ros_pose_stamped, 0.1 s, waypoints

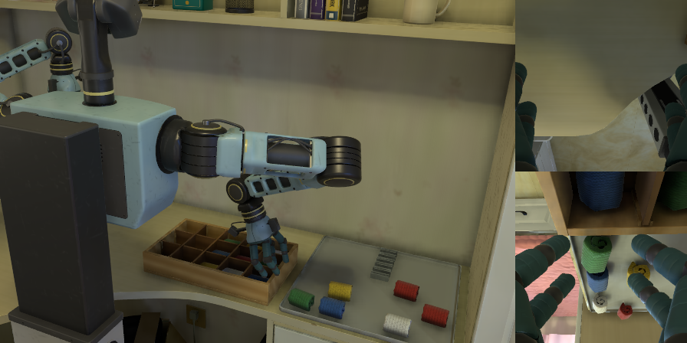R 295 -310 101, 0 -42 -91, 100 -1 0, 47, tips 19 -32 131, 19 32 131, -19 32 131, -19 -31 131. L 311 341 394, 0 0 -100, 0 -100 0, 112, tips 19 66 131, 19 -66 131, -19 -66 131, -19 66 131. Base. Camera -772 -703 808, 86 36 -37, 40 -92 3
right_pose: {position: {x: 0.2953, y: -0.3105, z: 0.1009}, orientation: {x: 0.695, y: 0.687, z: -0.151, w: 0.150}}
right_gripper: {position: 0.0471}
right_thumb: {thumb_x: 0.0185, thumb_y: -0.0317, thumb_z: 0.1312}
right_index: {index_x: 0.0186, index_y: 0.0316, index_z: 0.1313}
right_middle: {middle_x: -0.0186, middle_y: 0.0316, middle_z: 0.1312}
right_ring: {ring_x: -0.0186, ring_y: -0.0313, ring_z: 0.1310}
left_pose: {position: {x: 0.3106, y: 0.3413, z: 0.3938}, orientation: {x: 1.000, y: 0.000, z: -0.001, w: 0.001}}
left_gripper: {position: 0.1117}
left_thumb: {thumb_x: 0.0186, thumb_y: 0.0661, thumb_z: 0.1310}
left_index: {index_x: 0.0186, index_y: -0.0661, index_z: 0.1310}
left_middle: {middle_x: -0.0186, middle_y: -0.0661, middle_z: 0.1310}
left_ring: {ring_x: -0.0186, ring_y: 0.0661, ring_z: 0.1310}
base: {forward: 0.0000, left: 0.0000, turn_left: 0.000}

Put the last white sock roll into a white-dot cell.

right_pose: {position: {x: 0.2943, y: -0.3782, z: 0.0988}, orientation: {x: 0.687, y: 0.694, z: -0.152, w: 0.155}}
right_thumb: {thumb_x: 0.0185, thumb_y: -0.0323, thumb_z: 0.1308}
right_index: {index_x: 0.0186, index_y: 0.0322, index_z: 0.1313}
right_middle: {middle_x: -0.0186, middle_y: 0.0318, middle_z: 0.1311}
right_ring: {ring_x: -0.0186, ring_y: -0.0316, ring_z: 0.1310}
left_pose: {position: {x: 0.3108, y: 0.3422, z: 0.3937}, orientation: {x: 1.000, y: 0.000, z: 0.000, w: 0.000}}
base: {forward: 0.0000, left: -0.0001, turn_left: 0.000}
